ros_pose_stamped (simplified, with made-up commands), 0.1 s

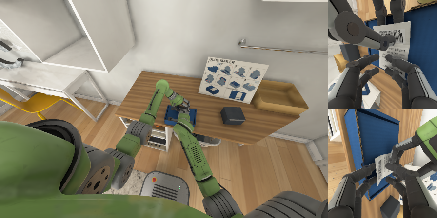R 515 -44 92, 71 2 -71, 71 2 71, 19, tips 19 -20 147, 18 15 147, -18 15 146, -18 -20 147. L 589 -51 86, 3 -65 -76, 3 76 -65, 13, tips 19 14 146, 18 -15 147, -18 -15 146, -18 14 146. Base. Camera 102 -31 729, 57 17 -80, 24 -97 -3
right_pose: {position: {x: 0.5147, y: -0.0440, z: 0.0916}, orientation: {x: 0.645, y: 0.662, z: 0.274, w: 0.266}}
right_gripper: {position: 0.0187}
right_thumb: {thumb_x: 0.0185, thumb_y: -0.0198, thumb_z: 0.1469}
right_index: {index_x: 0.0184, index_y: 0.0149, index_z: 0.1466}
right_middle: {middle_x: -0.0184, middle_y: 0.0150, middle_z: 0.1462}
right_ring: {ring_x: -0.0184, ring_y: -0.0196, ring_z: 0.1470}
left_pose: {position: {x: 0.5889, y: -0.0507, z: 0.0862}, orientation: {x: 0.011, y: 0.938, z: -0.345, w: 0.018}}
left_gripper: {position: 0.0125}
left_thumb: {thumb_x: 0.0185, thumb_y: 0.0140, thumb_z: 0.1458}
left_index: {index_x: 0.0184, index_y: -0.0146, index_z: 0.1468}
left_middle: {middle_x: -0.0184, middle_y: -0.0148, middle_z: 0.1464}
left_ring: {ring_x: -0.0184, ring_y: 0.0143, ring_z: 0.1462}
base: {forward: 0.0000, left: 0.0000, turn_left: 0.000}

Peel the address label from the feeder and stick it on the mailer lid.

right_pose: {position: {x: 0.5011, y: -0.0445, z: 0.0992}, orientation: {x: 0.645, y: 0.663, z: 0.273, w: 0.265}}
right_gripper: {position: 0.0000}
right_thumb: {thumb_x: 0.0186, thumb_y: -0.0059, thumb_z: 0.1413}
right_index: {index_x: 0.0184, index_y: -0.0031, index_z: 0.1384}
right_middle: {middle_x: -0.0184, middle_y: -0.0020, middle_z: 0.1391}
right_ring: {ring_x: -0.0184, ring_y: 0.0000, ring_z: 0.1388}
left_pose: {position: {x: 0.5873, y: -0.0501, z: 0.0747}, orientation: {x: 0.010, y: 0.939, z: -0.344, w: 0.015}}
left_gripper: {position: 0.0285}
left_thumb: {thumb_x: 0.0177, thumb_y: 0.0291, thumb_z: 0.1499}
left_index: {index_x: 0.0184, index_y: -0.0150, index_z: 0.1460}
left_middle: {middle_x: -0.0184, middle_y: -0.0154, middle_z: 0.1464}
left_ring: {ring_x: -0.0184, ring_y: 0.0285, ring_z: 0.1494}
base: {forward: 0.0001, left: 0.0000, turn_left: 0.000}
